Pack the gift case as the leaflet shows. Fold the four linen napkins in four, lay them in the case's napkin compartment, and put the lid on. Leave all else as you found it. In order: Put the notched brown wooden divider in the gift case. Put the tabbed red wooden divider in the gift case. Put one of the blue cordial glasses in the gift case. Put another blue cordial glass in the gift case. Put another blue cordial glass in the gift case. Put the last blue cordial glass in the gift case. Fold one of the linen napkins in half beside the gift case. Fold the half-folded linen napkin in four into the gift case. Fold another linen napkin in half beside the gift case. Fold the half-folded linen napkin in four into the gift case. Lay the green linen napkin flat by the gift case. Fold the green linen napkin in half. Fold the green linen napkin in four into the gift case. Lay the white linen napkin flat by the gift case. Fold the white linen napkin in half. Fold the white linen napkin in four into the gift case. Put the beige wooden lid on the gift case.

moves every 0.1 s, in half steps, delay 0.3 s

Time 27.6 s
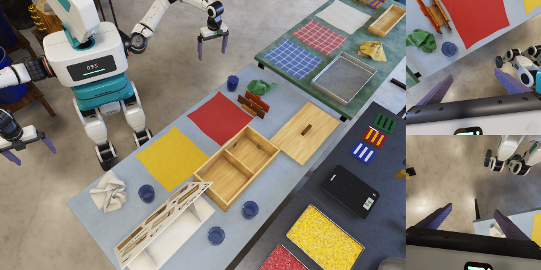C558 R328761380500600500591500542128e263705417 L515752535500600500409500458128e459693583

hold
R500494500 L500494500
R500480500e500482500 L500480500e500482500
R500464500e500464500 L500464500e500464500
R500456500e500456500 L500456500e500456500
R500456500e500458500 L500456500e500458500
R500462500e500460500 L500462500e500460500
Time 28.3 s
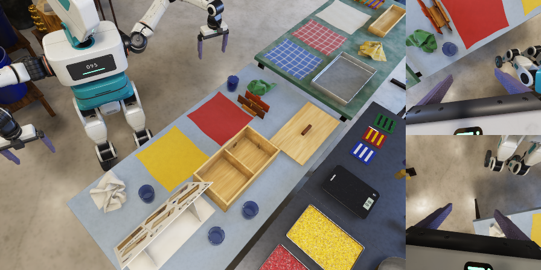C558 R328757380500600500591500542128e263701417 L515747535500600500409500458128e459689583

R500476500e500470500 L500476500e500468502
hold
hold
hold
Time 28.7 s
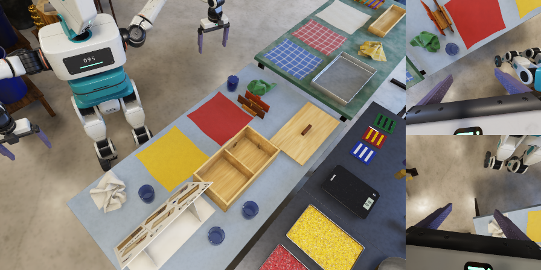C558 R328749380500600500591500542128e263693417 L515739535500600500409500458128e459681583

hold
hold
B502500500
B510500500
B522500500
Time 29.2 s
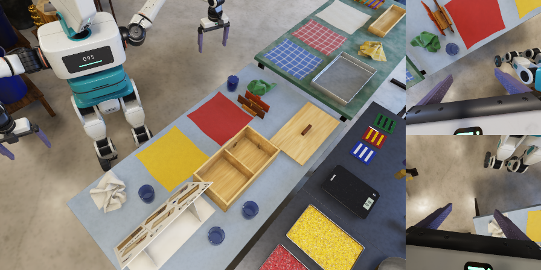C558 R328749380500600500591500542128e263693417 L515739535500600500409500458128e459681583

B535500500
B545500500
B553500500
B559500500
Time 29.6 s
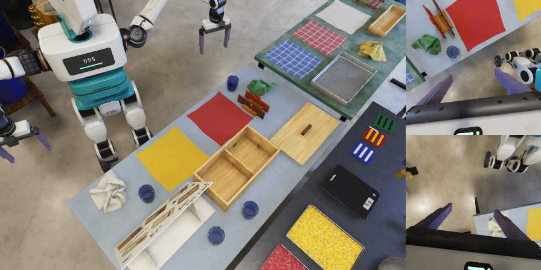C558 R331749373500600500591500542128e266693409 L519739527500600500409500458128e462681576

B563500500
B565500500
B563500501
B559500501
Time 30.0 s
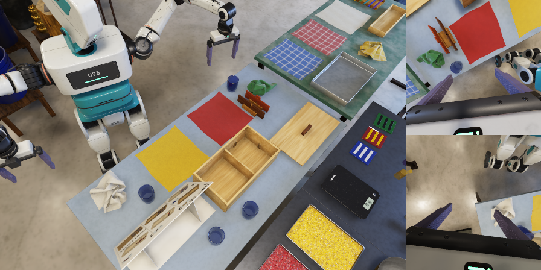C558 R342749350500600500591500542128e277693386 L529739504500600500409500458128e473681553

B553500500
B545500500
B534500500
B523500500
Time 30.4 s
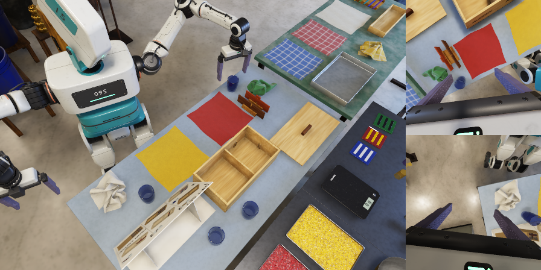C558 R353749325500600500591500542128e288692362 L540739480500600500409500458128e483681529

B511500500
hold
hold
hold
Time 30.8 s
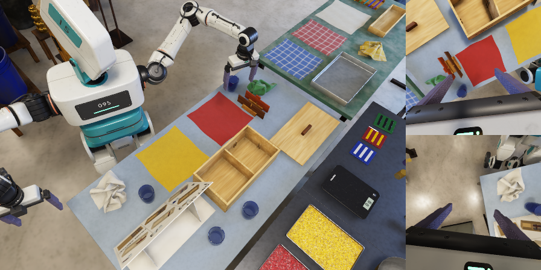C558 R358749315500600500591500542128e293692352 L545739470500600500409500458128e488680519

hold
hold
hold
L511510507500496500460
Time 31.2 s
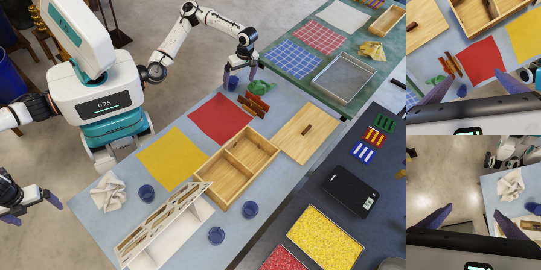C558 R357749316500600500591500542128e293692352 L545739471500600500409500458128e488681519

L524520514500492500460
L534530519500488500460
L543534524500484500460
L549542529500480500460
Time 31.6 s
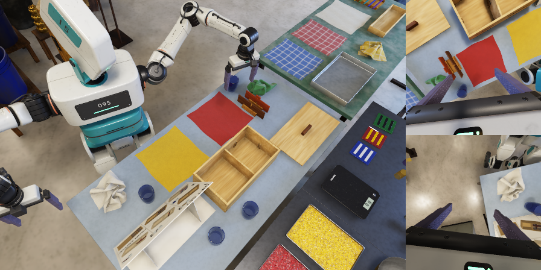C558 R357749316500600500591500542128e293693352 L547741472500600500410500455116e489681519

L554546533500478500460
L556548532500478500460
L556546532502480498479
L553548531502480498500
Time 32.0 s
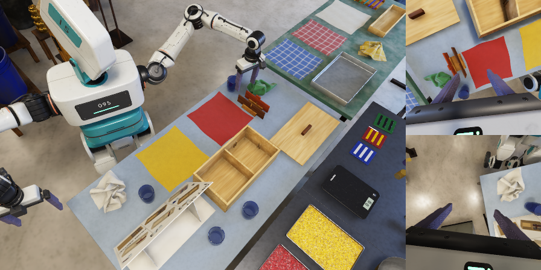C558 R357749316500600500591500542128e293693352 L557750478499600500418499443061e494684517

L549552527500480498500
L536558520500484498500
L524564516
L513562509502496500500
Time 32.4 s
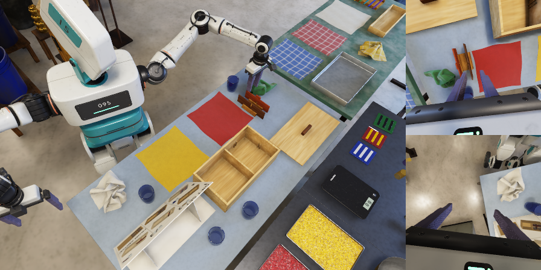C558 R357749316500600500591500542128e293693352 L569761485499600500427499431040e500689514

L504558502
L500546500
L500532500
L500514500
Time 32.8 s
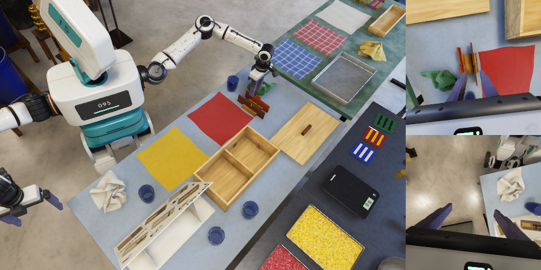C558 R357749316500600500591500542128e293693352 L572775487499600500431500428040e504693512

L500504498
hold
hold
L500510498
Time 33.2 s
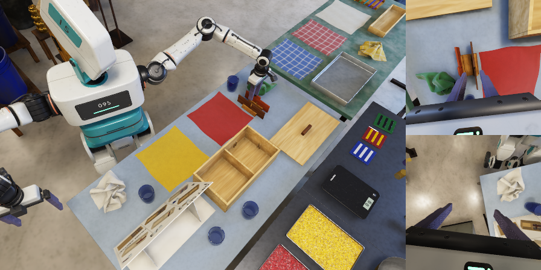C558 R357749316500600500591500542128e293693352 L572779487500600500431500428040e504694512

L499520494498502498500
L501534490
L501546490500502500500
L501552494500502500500
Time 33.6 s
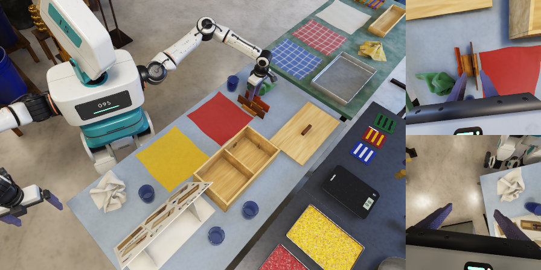C558 R357749316500600500591500542128e293692352 L572781486500600500430500428040e504694512

L502552498
L500546500
L500540500
L500530500
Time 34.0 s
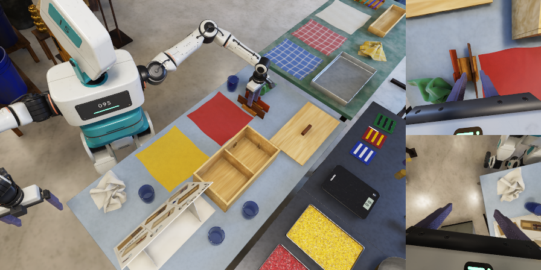C558 R357749316500600500591500542128e293692352 L573792484500600499429500429040e507697510

L500520500
L500510500
hold
hold
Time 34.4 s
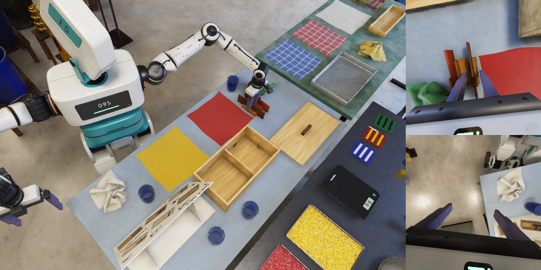C558 R357749316500600500591500542128e293692352 L573799485500600499429500429040e509699509

hold
L500498500500500500460
hold
hold
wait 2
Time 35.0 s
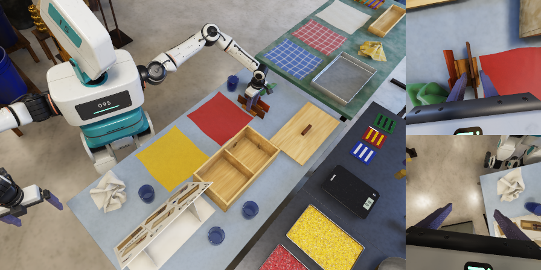C558 R357749316500600500591500542128e293693352 L573799484500600499429500429040e509699509

hold
hold
hold
hold
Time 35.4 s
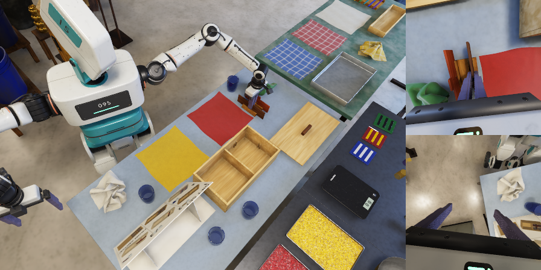C558 R357749316500600500591500542128e293692352 L573799484500600499429500429006e509699509

hold
L500484500
L500466500
L498448500
L500436500
L500428500
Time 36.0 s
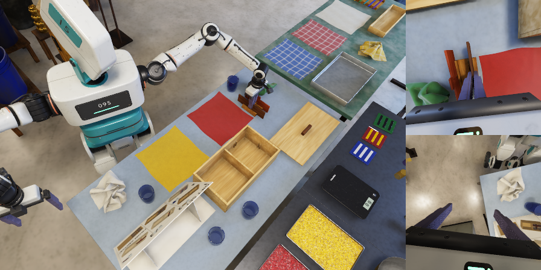C558 R358749316500600500591500542128e293692352 L573796484501600499429500429005e508698510

L500424496
L499428486
L498440476
L498454464
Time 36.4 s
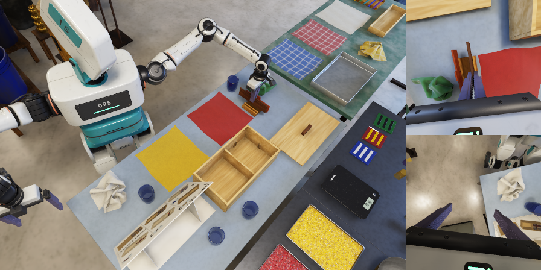C558 R357749316500600500591500542128e293692352 L573780484501600499429500429005e504694512

L497466452
L496478438
L494490426
L496496420
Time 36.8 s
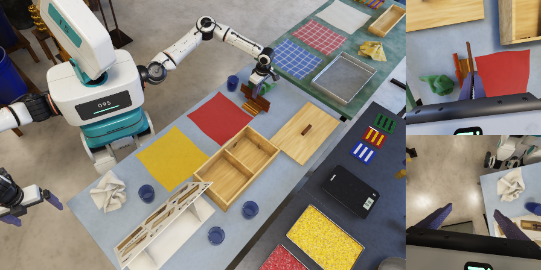C558 R357749316500600500591500542128e293692352 L572769477501600500429500429005e505693510

L495500416500500500500
L493500416
L493500414
L495500416
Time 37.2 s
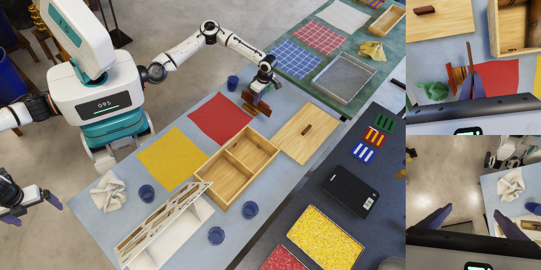C558 R357749316500600500591500542128e293692352 L571768460500600500429500429005e511696505

L495500416
L495500416
L495500416
L496500424
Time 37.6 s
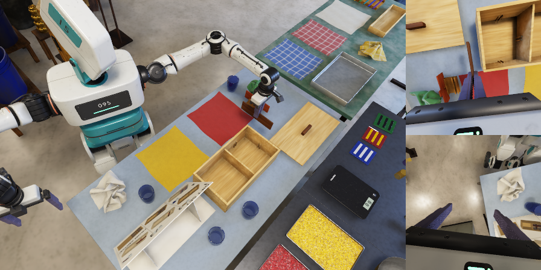C558 R357749316500600500591500542128e293692352 L570768441500600500429500429005e518704496

L495500434
L497500450
L498500466
L498500484
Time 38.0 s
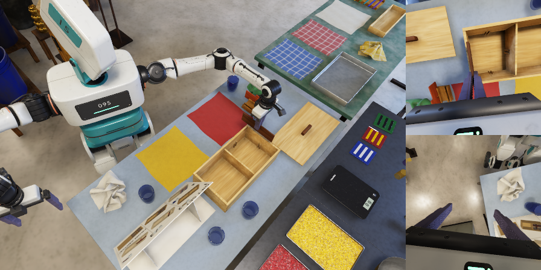C558 R358749316500600500591500542128e293692352 L569768425500600500430500429005e524717483

L500500496
hold
hold
L492506483
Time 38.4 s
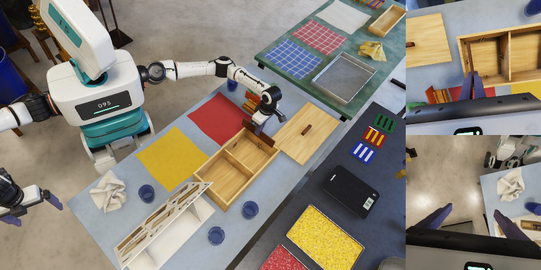C558 R357749316500600500591500542128e293692352 L569768420500600500430500429005e525720479

L485512467
L482516460
L482516460
L482514460
L484512463
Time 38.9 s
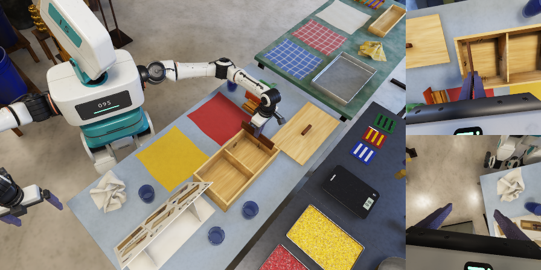C558 R357749316500600500591500542128e293693352 L566770415500600500430500429005e526723475

L490508477
hold
L500500500
hold
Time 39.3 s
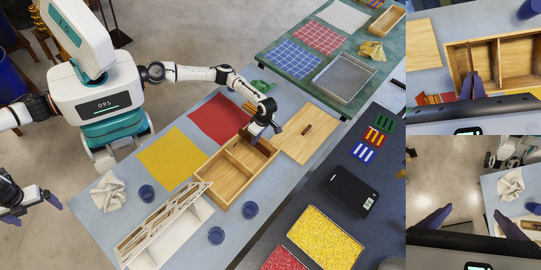C558 R357749316500600500591500542128e293692352 L563773407500600500429500429005e526726470

hold
hold
hold
hold
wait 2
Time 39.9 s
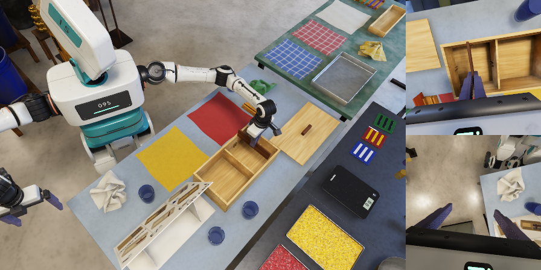C558 R357749316500600500591500542128e293692352 L563773407500600500429500429005e526726470

L500502500
L500506498
L500510498500498500500
L500512498
L500510498
L500510498
L500512498
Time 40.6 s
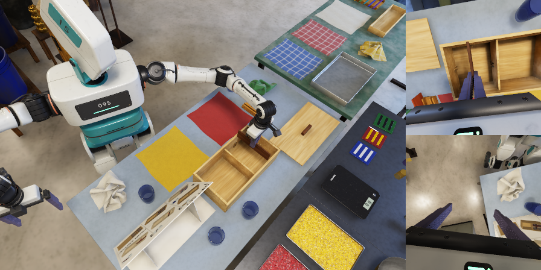C558 R357749316500600500591500542128e293692352 L563775407500600500430500429005e526726470

L500512500
L500510500
L500510500
L498512500
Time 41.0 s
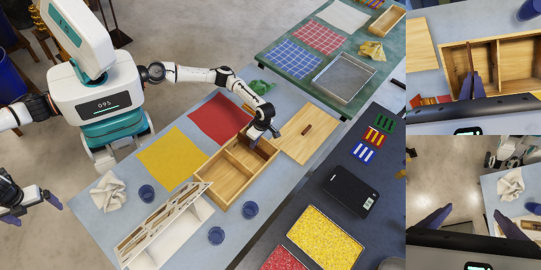C558 R357749316500600500591500542128e293692352 L563777406500600500430500429005e526727470

L500512500
L500510500
L500510500
L500510500
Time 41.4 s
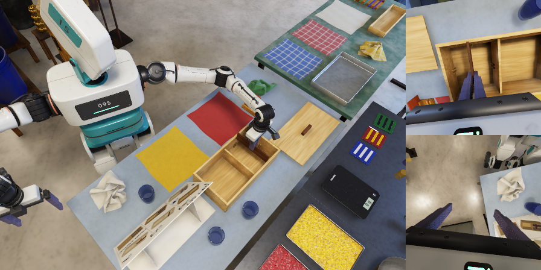C558 R357749316500600500591500542128e293693352 L563780406500600500430500429005e526727470

L500510500
L500512500
L500512500
L500510500
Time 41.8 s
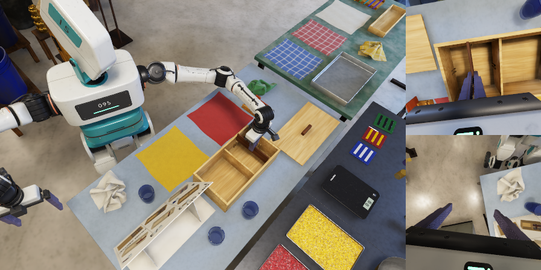C558 R357749316500600500591500542128e293692352 L563782406500600500430500428005e526728471

L500510500
L500512500
L500512500
L500508500
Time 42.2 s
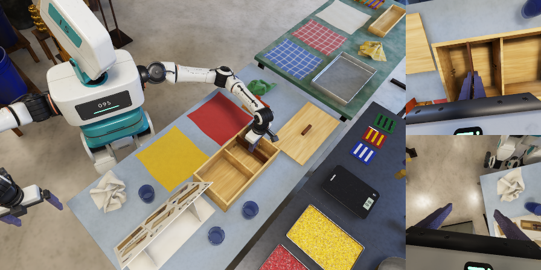C558 R357749316500600500591500542128e293692352 L563784406500600500430500428005e525728471

L500506500
L500504500
hold
hold
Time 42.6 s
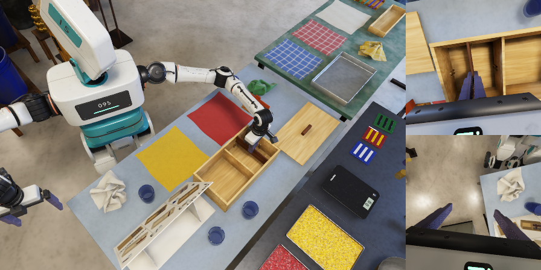C558 R357749316500600500591500542128e293692352 L563787406500600500430500428005e525729471

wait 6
L500502500
hold
L500504500
L500506500
L500508500
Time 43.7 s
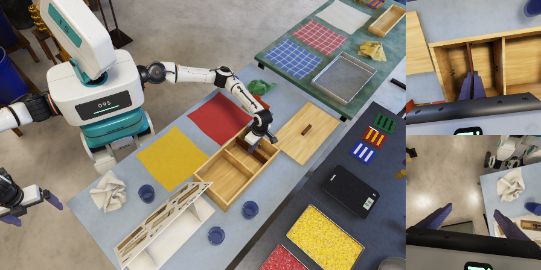C558 R357749316500600500591500542128e293692352 L563787406500600500430500429005e525729471

L500508500
L500510500
L500510500
L500508500
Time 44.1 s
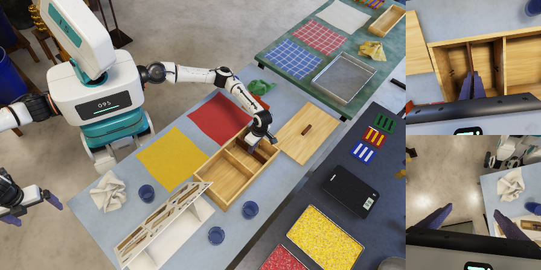C558 R357749316500600500591500542128e293692352 L563789406500600500430500429005e525729471

L500508500
L500508500
L500510500
L500510500
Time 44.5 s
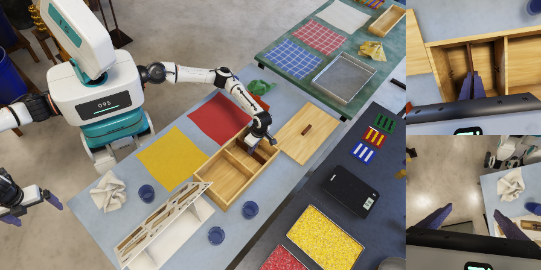C558 R357749316500600500591500542128e293692352 L563791406500600500430500429005e525730471

L500508500
L500508500
L500508500
L500508500
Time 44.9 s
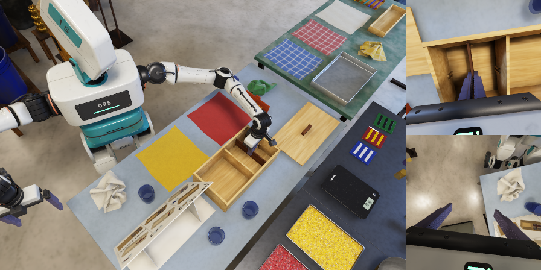C558 R357749316500600500591500542128e293692352 L563793406500600500430500429005e525730472

L500508500
L500510500
L500510500
L500508500
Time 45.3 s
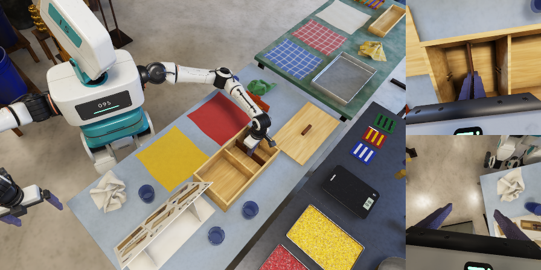C558 R357749316500600500591500542128e293692352 L563794406500600500430500429005e525731472

L500508500
L500508500
L500508500
L500508500
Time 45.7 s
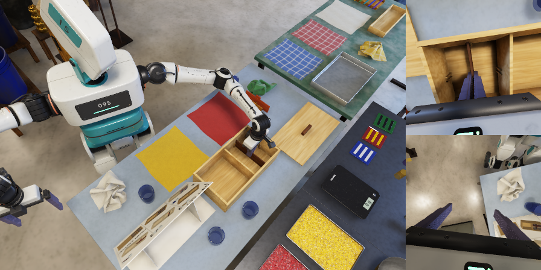C558 R357749316500600500591500542128e293692352 L563797406500600500430500429005e525731472

L500508500
L500508500
L500510500
L500512500
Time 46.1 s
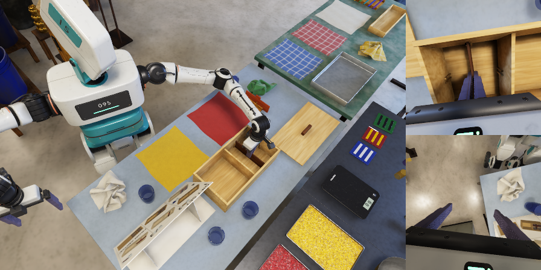C558 R357749316500600500591500542128e293692352 L563798406500600500430500429005e525732471

L500500500
hold
hold
hold
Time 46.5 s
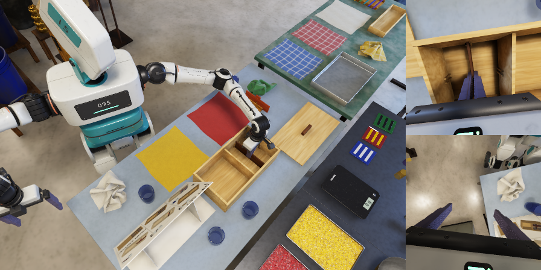C558 R357749316500600500591500542128e293693352 L563799406500600500430500429005e525732471

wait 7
L500500500500500500531
hold
hold
hold
hold
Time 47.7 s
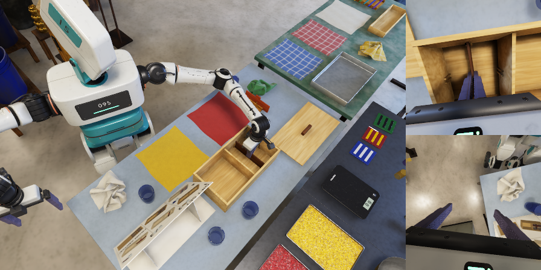C558 R357749316500600500591500542128e293692352 L563799406500600500430500429005e525732471

hold
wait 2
L500484502
L500466502
L500446500
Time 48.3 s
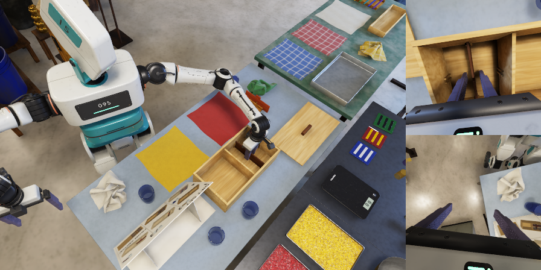C558 R357749316500600500591500542128e293692352 L563799406500600500430500429036e525732471

L498434498
L500424500
L500420504
L503428512502502502500
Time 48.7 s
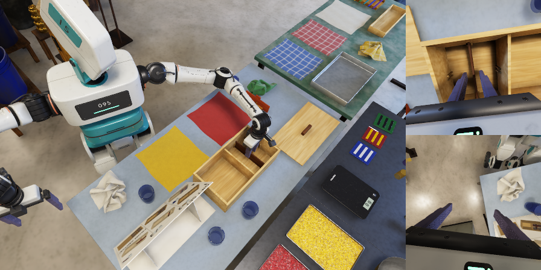C558 R357749316500600500591500542128e293692352 L563790407501600500430500429036e525729472

L506440523
L510454539
L512468555
L515484569
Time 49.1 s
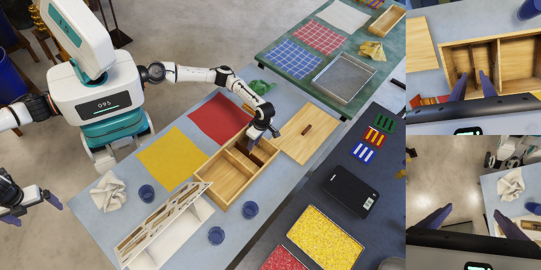C558 R357749316500600500591500542128e293692352 L563774408500600500429500429036e526726471

L518496579
L519500583
L519500585
L519498585
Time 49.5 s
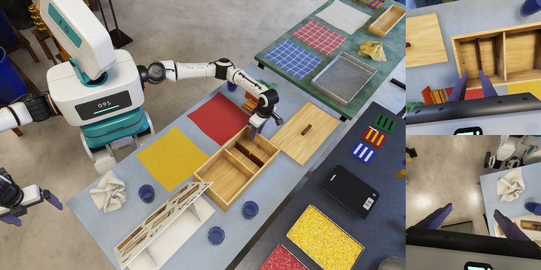C558 R357749316500600500591500542128e293693352 L566768421500600500429500429036e524718483

L519498585
L519500585e472454541
L519500585
L521500584
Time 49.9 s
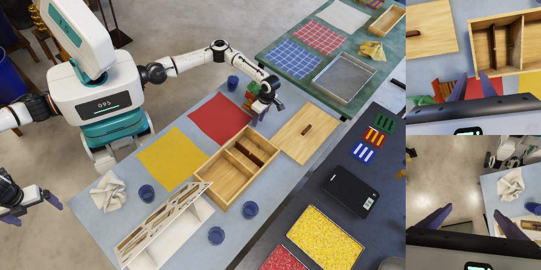C558 R357749316500600500591500542128e293693352 L570768440500600500429500429036e518703495

L519500585
L519500585
L519500583
L519500583
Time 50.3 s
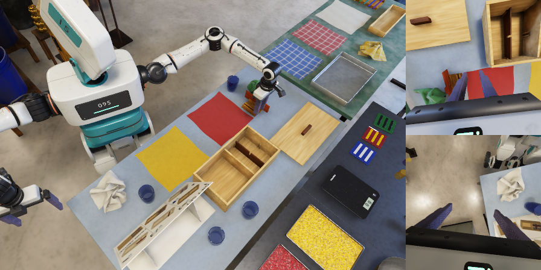C558 R357749316500600500591500542128e293692352 L574768458500600500429500429036e513696502

L521500584
L519500585
L518504581
L515518565
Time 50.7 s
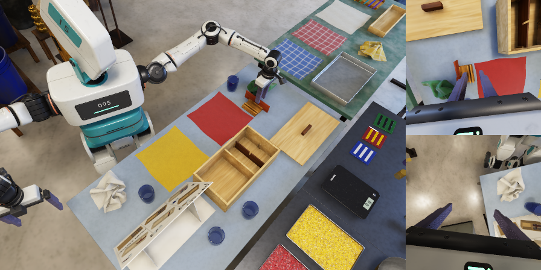C558 R357749316500600500591500542128e293692352 L578768476500600500429500429036e509694506

L511536547
L507552525
L503556510
L500548502
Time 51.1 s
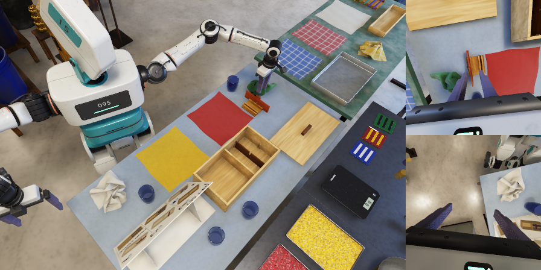C558 R357749316500600500591500542128e293692352 L582770492500600500429500429036e509695507

L500534500
L500518500
hold
hold
